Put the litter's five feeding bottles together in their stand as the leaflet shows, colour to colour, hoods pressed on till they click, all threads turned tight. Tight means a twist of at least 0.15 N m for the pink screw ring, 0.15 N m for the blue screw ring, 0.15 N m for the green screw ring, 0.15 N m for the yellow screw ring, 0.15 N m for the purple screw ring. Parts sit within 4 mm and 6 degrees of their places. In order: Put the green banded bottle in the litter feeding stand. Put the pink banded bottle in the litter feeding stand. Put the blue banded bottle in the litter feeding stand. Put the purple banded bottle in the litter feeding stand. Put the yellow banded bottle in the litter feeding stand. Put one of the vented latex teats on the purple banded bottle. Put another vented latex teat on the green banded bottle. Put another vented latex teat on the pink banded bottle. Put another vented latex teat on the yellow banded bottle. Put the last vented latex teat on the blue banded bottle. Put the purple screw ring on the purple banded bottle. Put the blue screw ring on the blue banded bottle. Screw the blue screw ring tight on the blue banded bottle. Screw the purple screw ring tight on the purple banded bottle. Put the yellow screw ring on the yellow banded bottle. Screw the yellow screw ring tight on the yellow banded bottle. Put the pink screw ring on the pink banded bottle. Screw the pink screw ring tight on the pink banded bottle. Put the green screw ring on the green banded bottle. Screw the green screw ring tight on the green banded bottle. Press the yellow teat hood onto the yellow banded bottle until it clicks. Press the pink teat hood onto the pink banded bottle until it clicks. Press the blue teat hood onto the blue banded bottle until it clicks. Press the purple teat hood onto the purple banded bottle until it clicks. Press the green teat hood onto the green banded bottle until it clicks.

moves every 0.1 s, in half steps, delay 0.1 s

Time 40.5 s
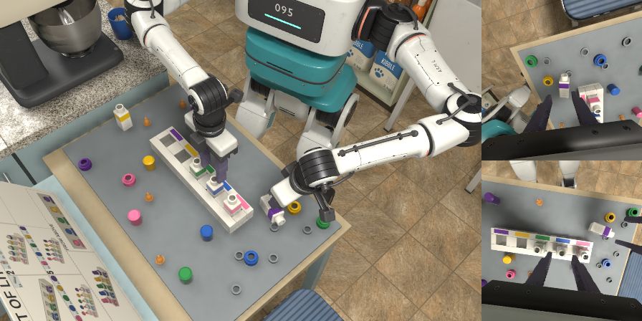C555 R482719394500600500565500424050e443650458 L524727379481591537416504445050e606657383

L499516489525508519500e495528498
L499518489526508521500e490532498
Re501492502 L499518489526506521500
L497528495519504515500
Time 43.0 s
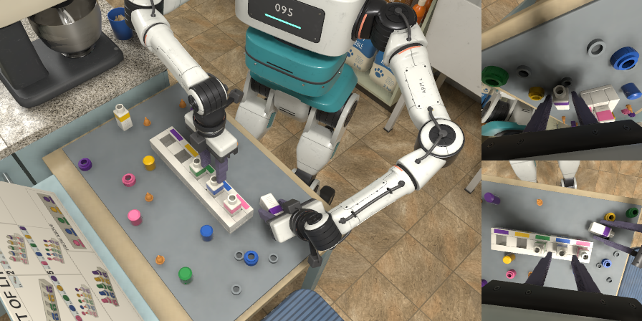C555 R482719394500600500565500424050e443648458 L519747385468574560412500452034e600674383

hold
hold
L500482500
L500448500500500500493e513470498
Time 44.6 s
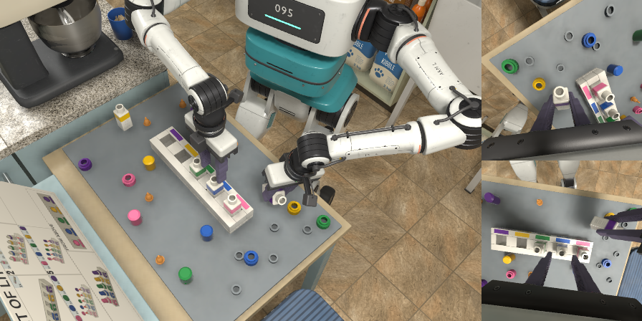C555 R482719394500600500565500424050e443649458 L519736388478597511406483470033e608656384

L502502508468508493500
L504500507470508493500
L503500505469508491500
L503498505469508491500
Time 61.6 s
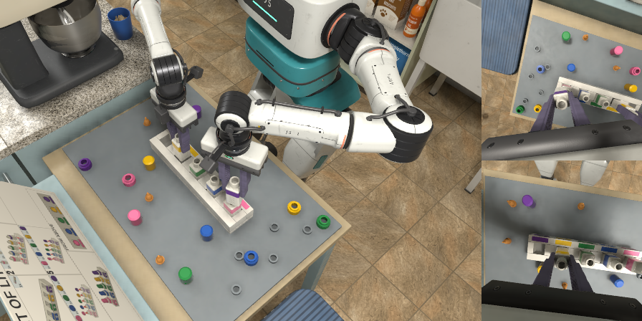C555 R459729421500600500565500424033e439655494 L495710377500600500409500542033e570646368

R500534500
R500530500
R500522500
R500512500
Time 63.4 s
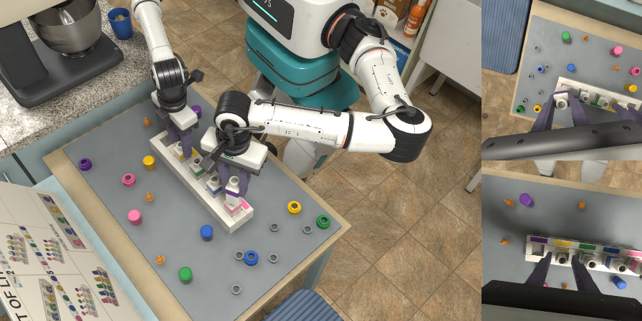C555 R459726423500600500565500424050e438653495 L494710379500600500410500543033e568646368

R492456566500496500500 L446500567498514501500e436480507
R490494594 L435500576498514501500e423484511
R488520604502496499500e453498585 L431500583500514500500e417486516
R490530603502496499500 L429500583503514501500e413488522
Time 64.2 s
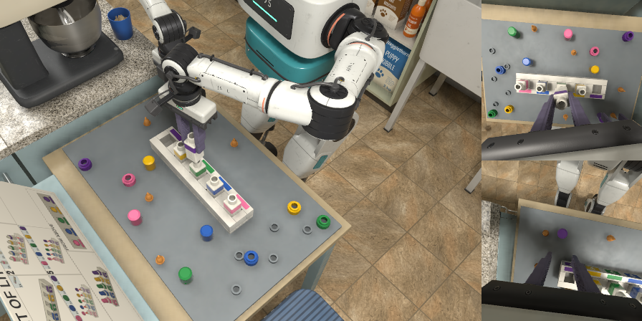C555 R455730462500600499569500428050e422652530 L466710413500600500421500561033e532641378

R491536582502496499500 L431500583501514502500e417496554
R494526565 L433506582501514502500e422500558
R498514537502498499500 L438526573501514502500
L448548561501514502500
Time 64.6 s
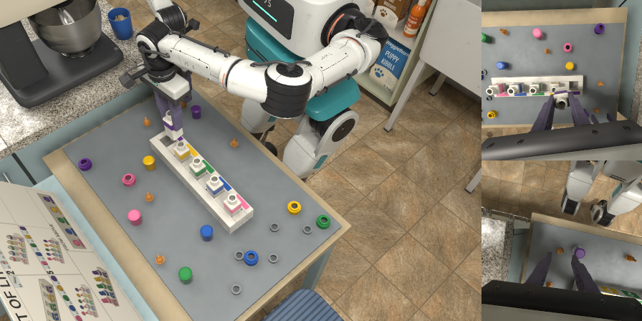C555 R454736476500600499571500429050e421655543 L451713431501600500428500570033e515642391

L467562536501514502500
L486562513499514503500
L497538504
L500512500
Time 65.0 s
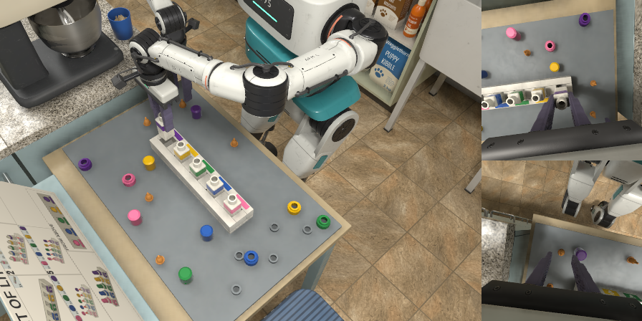C555 R454736476500600500571500430050e421655543 L447724436500600500435500576033e510648395

hold
hold
R498516501500500500486 L500514500
R496530502 L500526500500502500500e496506502
R496540500 L500528500
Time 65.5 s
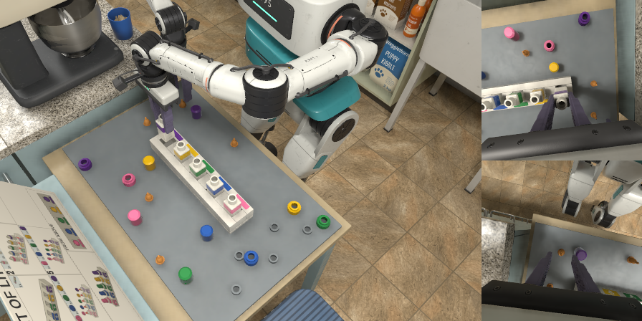C555 R454739477500600500571500430050e421657543 L447726436500600500435500576033e509649395

R499542498 L500526500500500500500
R502536499 L500530500
R500524500 L500534500
R500512500 L502530499
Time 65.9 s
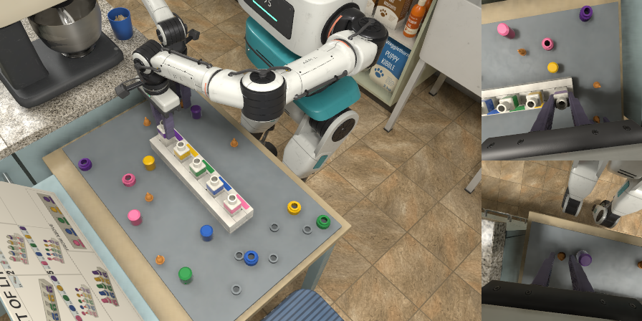C555 R453747476500600500571500430036e421661541 L447733436500600500435500576033e509653395

L502524499
hold
L500504500
hold
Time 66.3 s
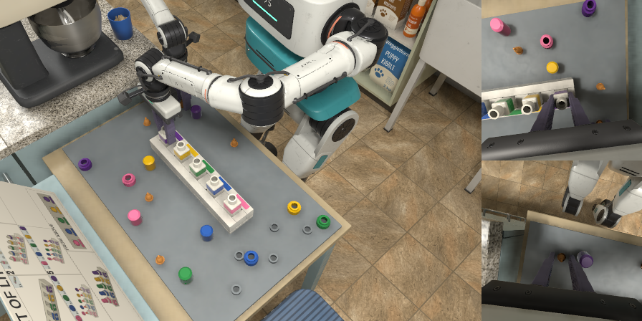C555 R453748476500600500571500430036e421661541 L447736435500600500435500576033e509654395

hold
R500500500500500500464 L500502500500500500517
hold
hold
hold
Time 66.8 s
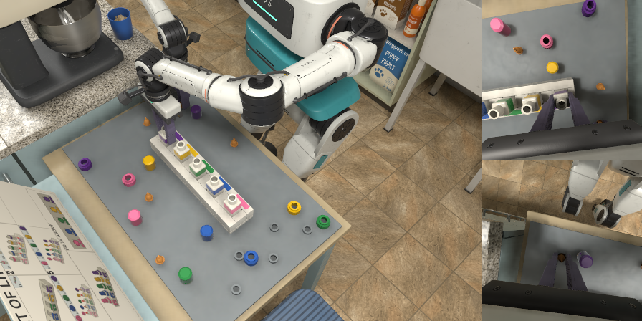C555 R453748476500600500571500430012e421661541 L447737436500600500435500576048e509654395

hold
hold
R498486501 L500484500
R498460501 L500456500
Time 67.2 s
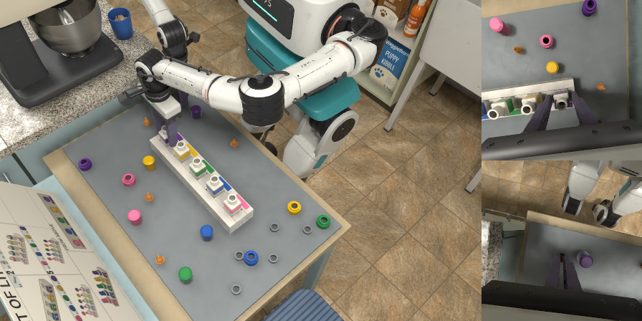C555 R453745477500600500571500430009e421660542 L447734435500600500435500576050e509654395

R498434492500504500500 L497430490e504462500
R498416479500510500500 L495418476500498500500e510454497
R495416458500514500500 L490436447502496499500
R490430434500516500500 L486474416501496497500
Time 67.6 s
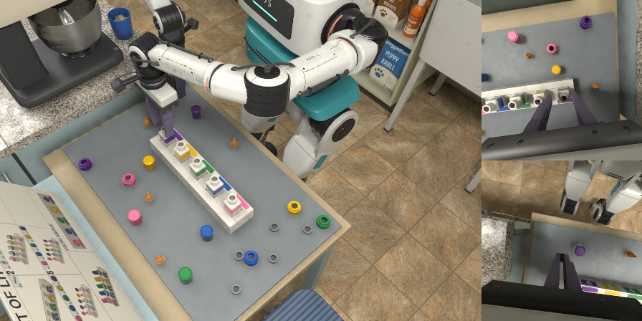C555 R453730472500600499566500425009e421653540 L446720430499600500434500575050e511646393

R487446415502518499500 L480508396499496498500
R487456406500520500500 L480528394500496500500
R487468404498520501500e521480421 L480542401500494500500
R485482401498518501500 L482556409
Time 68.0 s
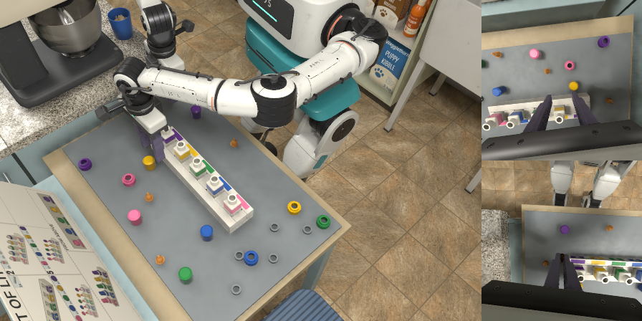C555 R450720452501600501555500416009e425648523 L441725408501600501431500573050e514651390

R486494407498518501500 L485560418498496501500
R489502423498520501500 L487554433498494501500
R492504448496516502500 L491536458
R496504478 L496516482
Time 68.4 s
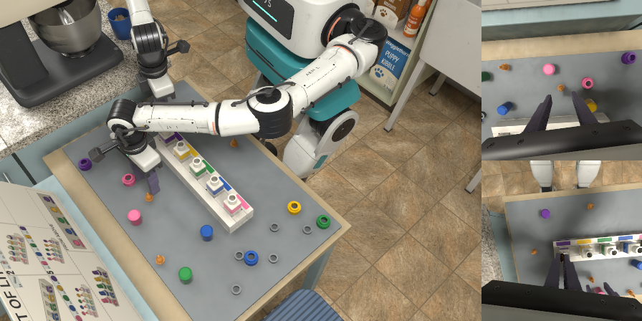C555 R447719436501600501543500410009e430648509 L438736393501600501429500570050e512659390

hold
hold
R498500501
R500506500 L496508502498500501486
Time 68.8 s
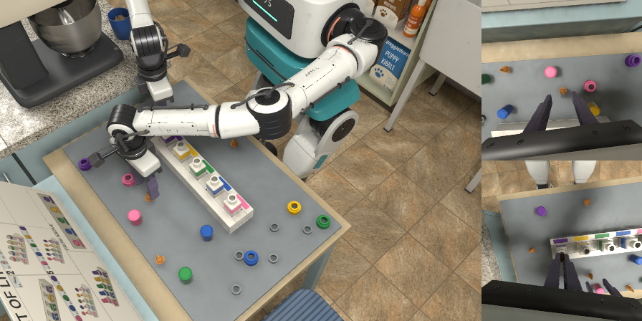C555 R447720435500600499543499410009e430648509 L438736393500600500429500571050e513659390

R500516500 L494522505e494504505
R501522502 L494534505e491510509
R500516500 L496540502
R500512500 L500538500
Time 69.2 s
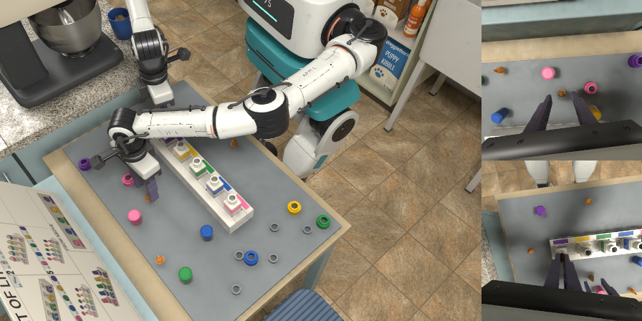C555 R447723435500600500543499410009e430650509 L437743393500600499429501571037e511662392

R500512500 L500530500
R500514500 L500518500
L500508500
hold
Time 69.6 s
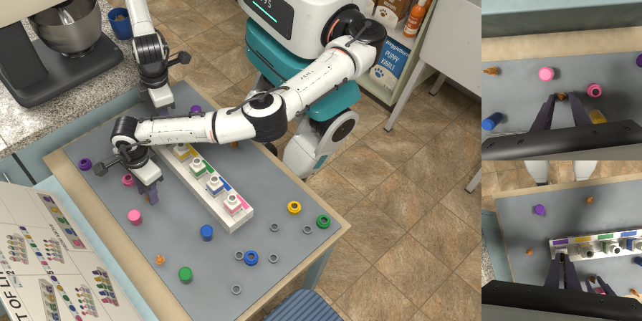C555 R447725435500600499543499410009e430651508 L437747393500600499429500571036e511664392

hold
hold
R500502500502500499527 L500500500500500500464
hold
hold
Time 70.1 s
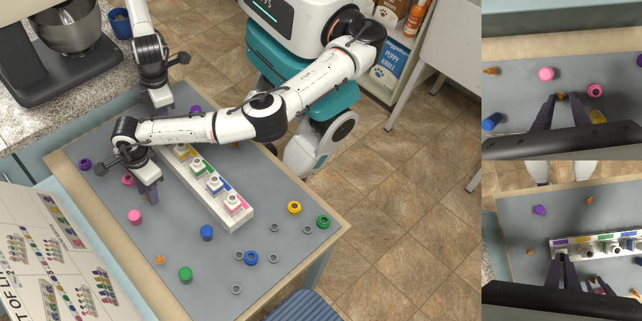C555 R447725435501600500543500410009e430651508 L437747393500600499429500571036e511664392

hold
hold
hold
R500494500 L500496500
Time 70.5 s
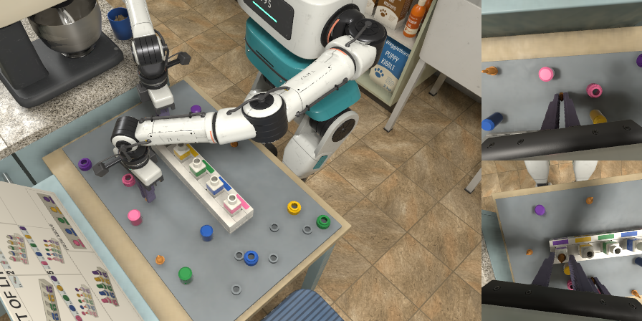C555 R447725435501600500543500410036e430652508 L437747393500600500429500571009e511664392

R500476500 L500476500
R497454504 L503452501
R486442516 L512432505
R472446534 L523420511e526452476
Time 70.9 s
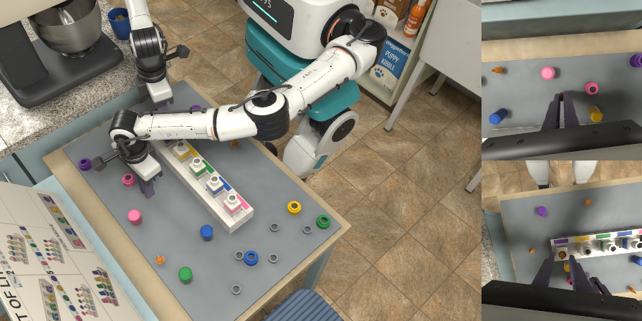C555 R445716438500600500543500410036e430648510 L439736394500600499429500571009e513659390

R455474553 L541420520502500499500e538448468
R446506562500500500500 L555428526e548450466
R448538561 L566444530e554460465
R455558553 L577458534e557468466
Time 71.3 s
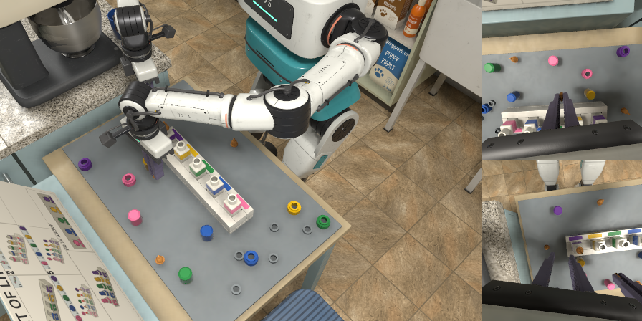C555 R435717449500600500543499410036e424648524 L449723399499600499429500571009e523649382

R463572543 L583474537
R473578531 L583488537
R480570523 L569498533
R485552519 L554504525
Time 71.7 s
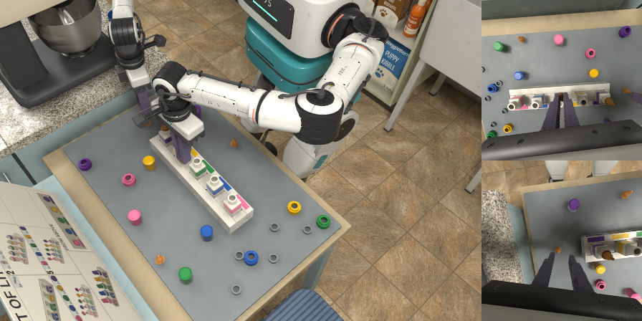C555 R429733456501600500543500410036e422655531 L466719406499600499429500571009e535645376

R490528512 L531504514
hold
hold
hold
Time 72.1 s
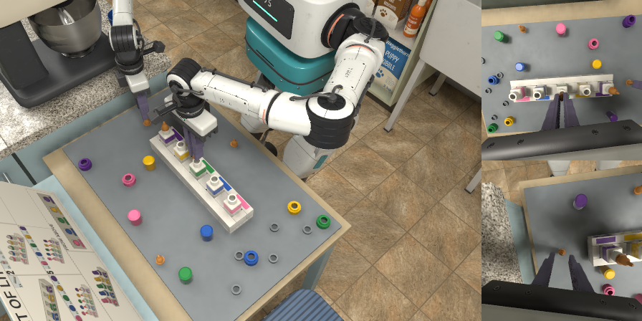C555 R428736458500600500543500410036e422657532 L470719408500600500429500571009e537646375

R502500499
hold
R502500499
R502500499
hold
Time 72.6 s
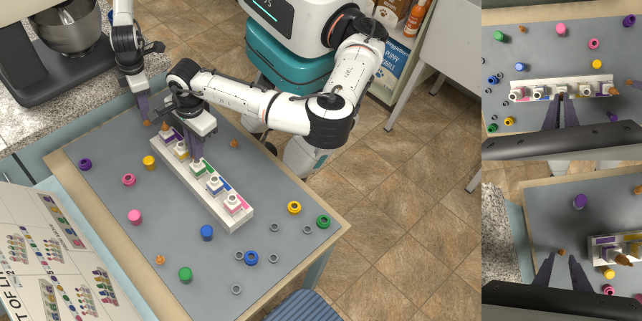C555 R428736458500600500543500410036e422657532 L470719408500600500429500571009e537646375

hold
hold
R500516500 L501512502
R500530500 L501520502e498502501
R500540500e501512493 L501520502
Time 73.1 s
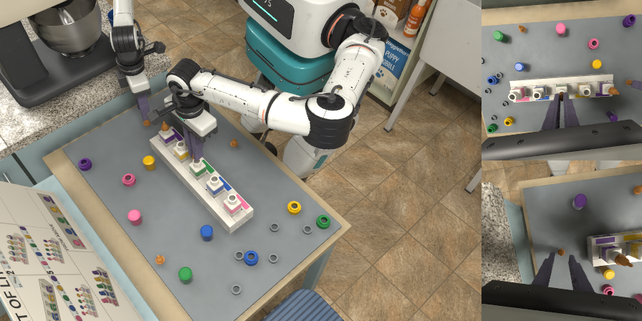C555 R428739458500600500543500410036e422659531 L470721408500600500429500571009e537646375

R498542501 L498512501
R498534501 L500512500
R500526500 L500514500
R500514500
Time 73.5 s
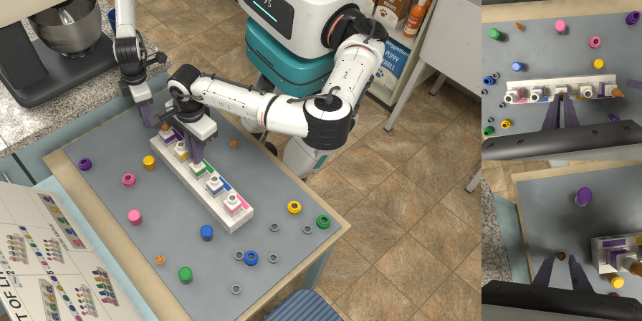C555 R428747458500600500543500410036e422661530 L470725408500600500429500571009e537647375

hold
L500500500
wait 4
R498498501
hold
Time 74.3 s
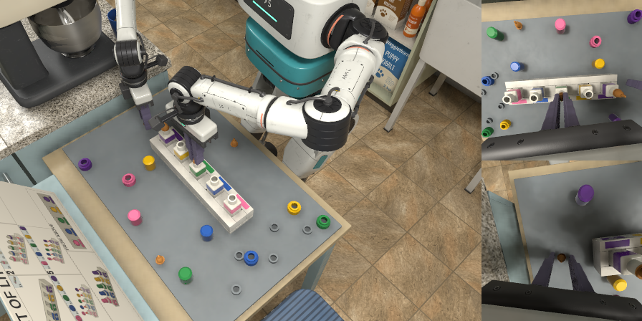C555 R428748458500600500543500410036e422662531 L470725408500600500429500571009e537647375

hold
hold
L500500500500500500527
hold
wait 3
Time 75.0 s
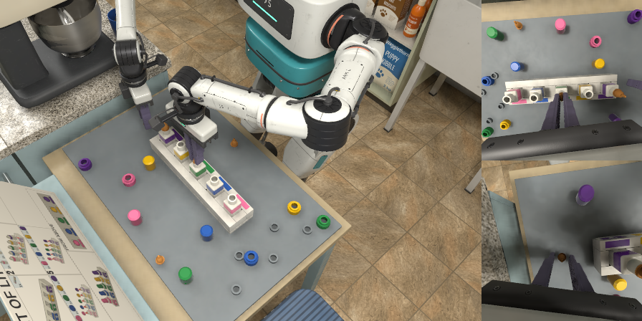C555 R428747458500600500543500409036e422662531 L470725408500600500429500571028e537647375

hold
L500486500
L500462500
L511446513
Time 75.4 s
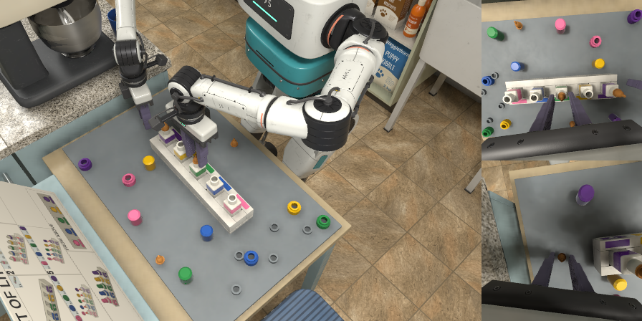C555 R428748458500600500543500409036e422662531 L470723408500600500429500571036e537646375

L528446535
L543466557e512474501
L554498569e507484501
L557530572e498500501
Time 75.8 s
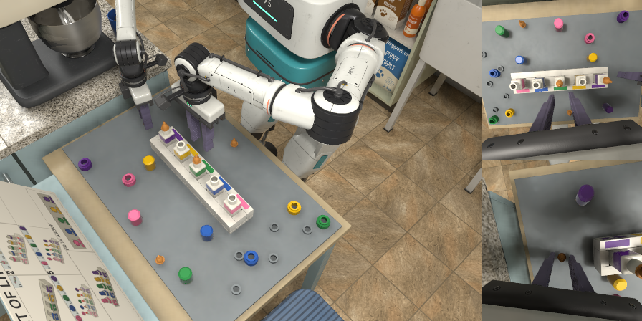C555 R428747458500600500543500410036e422662531 L477714417500600500429500571036e539641375

L553552568e489514501
L548564561e483522502
L544572559e474528506
L538570550
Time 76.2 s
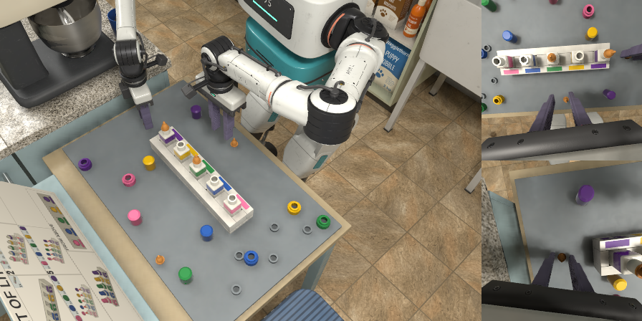C555 R428748458500600500543500410036e422662531 L489725431500600499429500571036e536645376

L531558541
L521538525
L510516511
hold
